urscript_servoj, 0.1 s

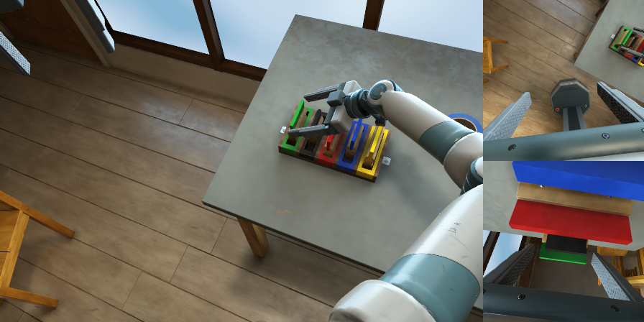R joints 47 58 -70 70 132 -39 -80, 692 -395 917, 46 63 -62, -81 59 0, 111. L joints 131 11 -111 78 -49 89 -121, 600 10 1411, 0 0 -100, 0 -100 0, 128. Torso joints 872. Camera 112 -230 1837, 47 3 -88, -21 -97 -14
servoj([0.8252, 1.0138, -1.2291, 1.2303, 2.3034, -0.6731, -1.3905]) # right
rq_move(33) # right
servoj([2.2839, 0.1888, -1.9376, 1.3646, -0.8501, 1.5480, -2.1079]) # left
rq_move(0) # left
set_torso([0.872])

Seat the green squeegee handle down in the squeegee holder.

servoj([0.8360, 1.0490, -1.2278, 1.2668, 2.2999, -0.6827, -1.3686]) # right
